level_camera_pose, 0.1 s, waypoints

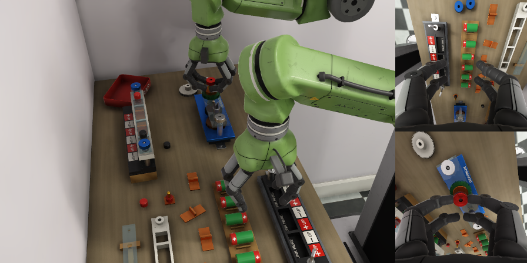R 12 577 825, 0 100 0, 97 0 -24, 19, tips 19 -18 130, 18 17 131, -18 11 129, -18 -10 129. L 91 533 441, 1 100 0, -98 1 -18, 56, tips 18 36 147, 18 -36 147, -18 -36 147, -18 36 147. Base. Camera 683, -2 66 75, 100 3 0
R503644456500600500597500476019t500500500i500500500m500500500r500500500 L523633360501600500402501482056t500500500i500500500m500500500r500500500 B500500500

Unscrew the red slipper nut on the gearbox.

R506644457500600500587500549004t500507497i500488495m500494497r500506497 Lt500501500i500499500m500499500r500501500 B499500500
